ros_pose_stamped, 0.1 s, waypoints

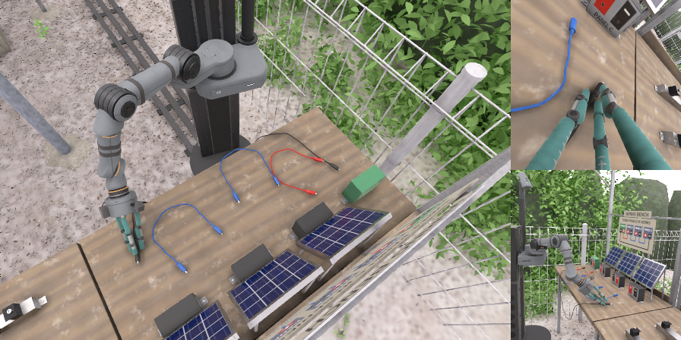R 603 -477 23, 77 -6 -64, 63 -4 77, 26. Base. Camera 964 -211 1093, -43 20 -88, 34 94 4
pose: {position: {x: 0.6034, y: -0.4768, z: 0.0226}, orientation: {x: 0.662, y: 0.617, z: 0.290, w: 0.313}}
gripper: {position: 0.0258}
base: {forward: 0.0000, left: 0.0000, turn_left: 0.000}

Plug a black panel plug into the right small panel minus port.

pose: {position: {x: 0.6057, y: -0.4769, z: 0.0178}, orientation: {x: 0.663, y: 0.617, z: 0.287, w: 0.312}}
gripper: {position: 0.0003}
base: {forward: -0.0004, left: -0.0001, turn_left: 0.000}
